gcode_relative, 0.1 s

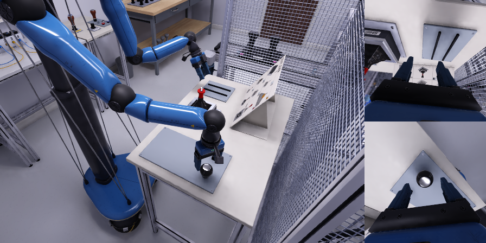R 643 -204 100, -1 0 -100, -77 -64 1, 76. L 505 399 127, 49 -17 -86, 33 95 0, 60. Base. Camera 686 -707 786, -20 70 -68, 96 28 0

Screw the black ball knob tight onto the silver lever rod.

T1 G91 G1 X-0.1 Y0.4 Z-6.1
